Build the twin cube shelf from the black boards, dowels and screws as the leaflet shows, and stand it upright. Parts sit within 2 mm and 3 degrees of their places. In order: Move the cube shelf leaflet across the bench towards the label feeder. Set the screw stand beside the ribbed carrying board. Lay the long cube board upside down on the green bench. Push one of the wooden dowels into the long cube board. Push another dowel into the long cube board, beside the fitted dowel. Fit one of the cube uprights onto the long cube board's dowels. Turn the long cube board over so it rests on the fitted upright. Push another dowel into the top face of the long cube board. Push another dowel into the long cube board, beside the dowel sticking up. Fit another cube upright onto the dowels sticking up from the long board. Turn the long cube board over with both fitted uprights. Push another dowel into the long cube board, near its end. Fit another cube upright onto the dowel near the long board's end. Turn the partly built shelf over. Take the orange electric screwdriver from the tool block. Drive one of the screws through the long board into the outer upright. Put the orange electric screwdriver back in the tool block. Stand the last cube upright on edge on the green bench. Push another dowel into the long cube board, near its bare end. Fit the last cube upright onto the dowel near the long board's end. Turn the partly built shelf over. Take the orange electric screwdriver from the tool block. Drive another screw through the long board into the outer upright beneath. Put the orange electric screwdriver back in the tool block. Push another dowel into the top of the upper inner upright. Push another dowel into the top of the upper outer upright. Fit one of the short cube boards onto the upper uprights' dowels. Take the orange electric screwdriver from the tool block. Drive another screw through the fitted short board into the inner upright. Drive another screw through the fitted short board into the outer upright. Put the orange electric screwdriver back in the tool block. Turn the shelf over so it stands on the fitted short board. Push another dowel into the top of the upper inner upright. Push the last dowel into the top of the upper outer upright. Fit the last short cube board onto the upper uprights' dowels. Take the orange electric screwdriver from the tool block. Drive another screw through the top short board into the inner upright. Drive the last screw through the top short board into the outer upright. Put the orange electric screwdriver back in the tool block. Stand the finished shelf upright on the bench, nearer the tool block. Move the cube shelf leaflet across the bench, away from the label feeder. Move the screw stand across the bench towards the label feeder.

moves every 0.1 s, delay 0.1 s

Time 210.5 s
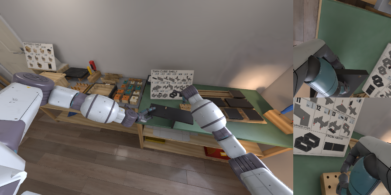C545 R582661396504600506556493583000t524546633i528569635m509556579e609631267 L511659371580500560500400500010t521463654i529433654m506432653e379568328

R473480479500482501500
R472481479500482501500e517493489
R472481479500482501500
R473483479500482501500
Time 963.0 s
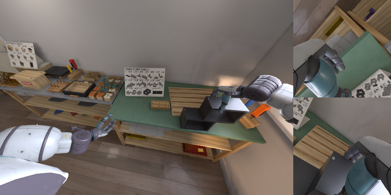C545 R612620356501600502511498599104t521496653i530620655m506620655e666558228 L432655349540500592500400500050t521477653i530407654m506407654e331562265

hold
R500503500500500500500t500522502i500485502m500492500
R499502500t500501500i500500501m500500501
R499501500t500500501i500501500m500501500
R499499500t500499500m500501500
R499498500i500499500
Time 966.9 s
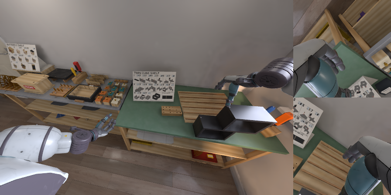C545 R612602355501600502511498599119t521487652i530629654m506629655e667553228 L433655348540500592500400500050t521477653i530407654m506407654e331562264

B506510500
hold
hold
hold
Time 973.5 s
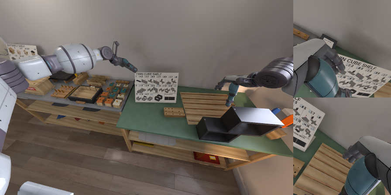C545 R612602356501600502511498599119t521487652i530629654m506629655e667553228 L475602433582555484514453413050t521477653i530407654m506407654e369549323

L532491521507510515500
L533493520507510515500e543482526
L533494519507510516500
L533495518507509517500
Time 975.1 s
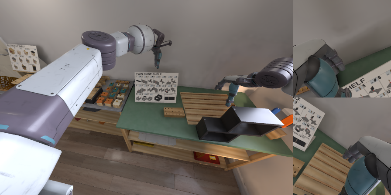C545 R612602355501600502511498599119t521487652i530629654m506629655e666553228 L522608458501598480496480402050t521477653i530407654m506407654e453538349

L499508499
L500504499
hold
hold
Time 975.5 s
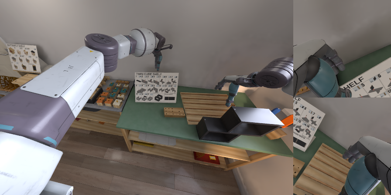C545 R612602356501600502511498599119t521487652i530629654m506629655e667553228 L523612458500598481496481402050t521477653i530407654m506407654e455540349

hold
hold
hold
hold
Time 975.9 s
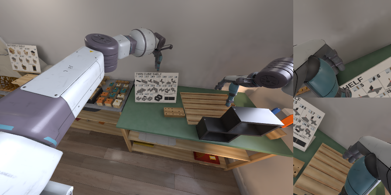C545 R612602356501600502511498599119t521487652i530629654m506629655e667553228 L523612458500598481496481402050t521477653i530407654m506407654e454540349

hold
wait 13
L499502500t500499500i500501500
L498505499t500496500i500504500m500504500
L497511498500499501500t500495500i500505500
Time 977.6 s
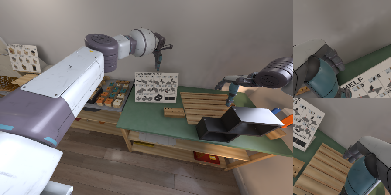C545 R612602356501600502511498599119t521487652i530629654m506629655e667553228 L523612458500598481496481402049t521477653i530408654m506407654e454540349

L496515498i500505500m500504500
L497518497t500496500i500505500m500504500
L497519496t500497500m500504500
L499520494t500501500i500499500m500500501
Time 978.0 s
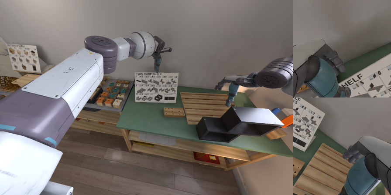C545 R612602355501600502511498599119t521487652i530629654m506629655e667553228 L521617457499598481497481402040t522472653i530413654m506412654e453542350

L499518495t500497500i500502500m500501500
L500514496t500499500i500501500
L500511496i500501500
L500507497t500494499i500504499m500503499
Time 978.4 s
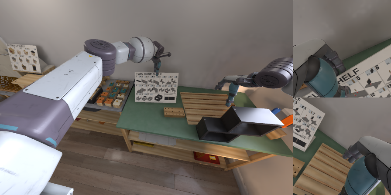C545 R612602355501600502511498599119t521487652i530629654m506629655e667553228 L521625455499598481497481402035t522470653i530415654m506413654e451545350

Lt500499500i500501500m499500500
L500501500t500495499i500503499m500501500
Lt500502501i500498501
hold
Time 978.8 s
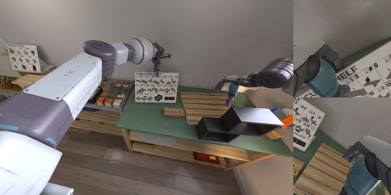C545 R612602356501600502511498599119t521487652i530629654m506629655e667553228 L521626454499598481497481402031t522467653i530417654m506415654e450545350

hold
Lt500501500
Lt500498500i500502500
Lt500494500i500506500m500504501
Li500506500
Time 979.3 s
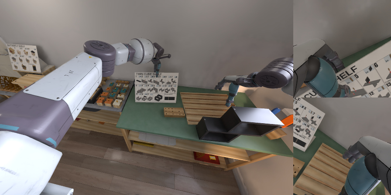C545 R612602356501600502511498599119t521487652i530629654m506629655e667553228 L521627454499598481497481402030t522467654i530418655m506416654e450545350

Lt500494499i500506499m500505500
Lt500495500i500506500m500506500
Lt500495500i500506500m500506500
Lm500505500
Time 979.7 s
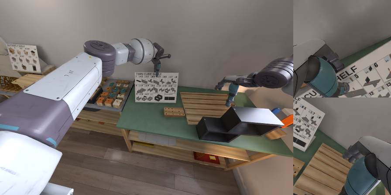C545 R612602356501600502511498599119t521487652i530629654m506629655e667553228 L521627454499598481497481402016t522460653i530425655m506423655e450545350

Lt499495500i500506500m500506500
Lt499495500i500501500m500506500
Lt500495500m500506500
Lt500495499m500506499
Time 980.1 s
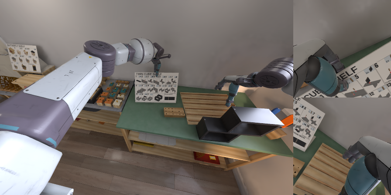C545 R612602355501600502511498599119t521487652i530629654m506629655e667553228 L521627454499598481497481402007t521455654i530428655m506429655e450545350

Lt500495500m500500499
Lt500495500
Lt501492497i500507498m500504498
Lt502481492i499516494m500511496
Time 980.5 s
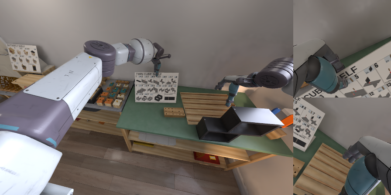C545 R612602355501600502511498599119t521487652i530629654m506629655e667553228 L521627454499598481497481402002t521450654i530428655m506428655e450545350

L500499500t504471485i499523490m501516493
Lt504470486
Lt504470486
hold
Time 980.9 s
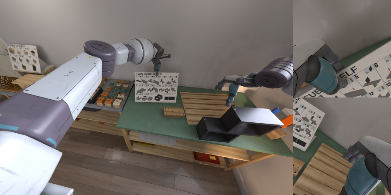C545 R612602355501600502511498599119t521487652i530629654m506629655e667553228 L521627454499598481497481402000t522449652i529432654m507432654e450545350

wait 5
L500498497
L500496493
L499494487
L499492482e482484500
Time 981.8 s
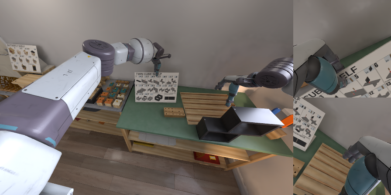C545 R612602355501600502511498599119t521487652i530629654m506629655e667553228 L521626452499598481497481402000t522449652i529432654m507432654e447543350

L499490477
L499488474
L498489473
L498489473
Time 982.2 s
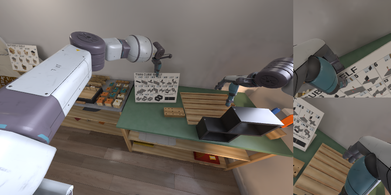C545 R612602356501600502511498599119t521487652i530629654m506629655e667553228 L521622443499598482497482402000t522449652i529432654m507432654e437536349

L499487476
L500484480
L500479487
L500475492
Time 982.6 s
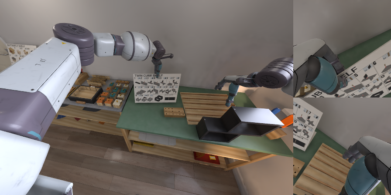C545 R612602356501600502511498599119t521487652i530629654m506629655e667553228 L520618434499598482497482402000t522449652i529432653m507433654e432531348

L500472496
L498470498499500500500
L492471496
L485473491498501501500
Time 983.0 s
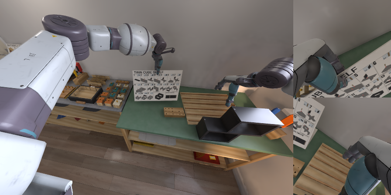C545 R612602356501600502511498599119t521487652i530629654m506629655e667553228 L520607432499598482497482402000t522449652i529432653m507433654e429526347

L475475484
L467477480498501501500e464481489
L460479477499501501500e457482486
L457481474498502501500e454485483
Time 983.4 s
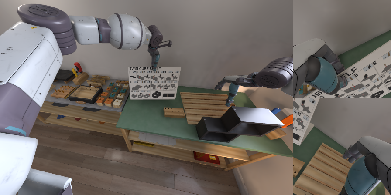C545 R612602355501600502511498599119t521487652i530629654m506629655e667553228 L509596425498598480496480402000t522449652i529432653m507433654e413517343

L455483474e452488481
L455484475e453490479
L455488475e454494478
L454487476499501500500e454496476
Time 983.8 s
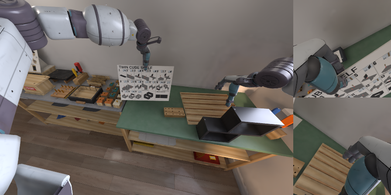C545 R612602355501600502511498599119t521487652i530629654m506629655e667553228 L493590416497598480495480402000t522449652i529432653m507433654e399514337

L454490476e455499474
L453493476499502500500e456502473
L453493477500502500500e455504470
L453495477500503500500e456507469
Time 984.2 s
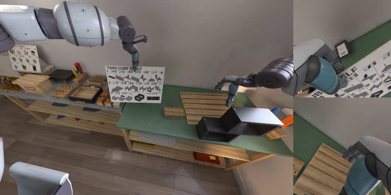C545 R612602356501600502511498599119t521487652i530629654m506629655e667553228 L475586406497598480493480402000t522449652i529432653m507433654e379513326

L453496476500504500500e458507467
L454494477500504499500
L457496478499504499500
L462497480499504499500
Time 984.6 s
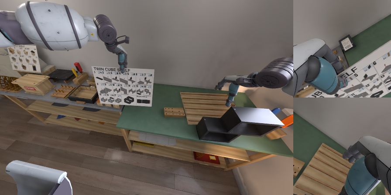C545 R612602355501600502511498599119t521487652i530629654m506629655e667553228 L455584396497598482488481402000t522449652i529432653m507433654e361516312

L472497486499504500500
L483498492
L493499497
L499499499500500500500
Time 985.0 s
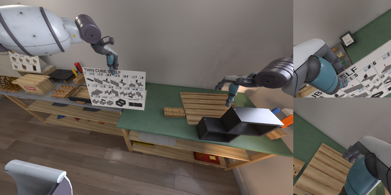C545 R612602356501600502511498599119t521487652i530629654m506629655e667553228 L443583390497598481483481403000t522449652i529432653m507433654e351521302

hold
L500499500t503469485i500518492
hold
hold
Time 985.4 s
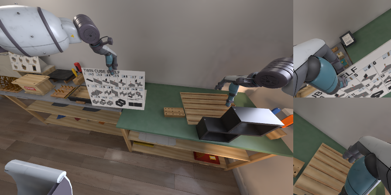C545 R612602355501600502511498599119t521487652i530629654m506629655e667553228 L442583390497598481483481403000t522449652i529432653m507433654e350521301

L500499500
L499499500
hold
hold
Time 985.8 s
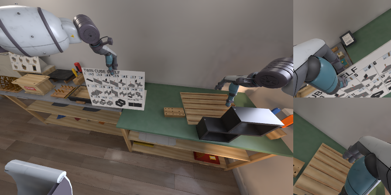C545 R612602355501600502511498599119t521487652i530629654m506629655e667553228 L442583390497598481483481403000t522449652i530432654m507433654e350521301

hold
hold
hold
hold
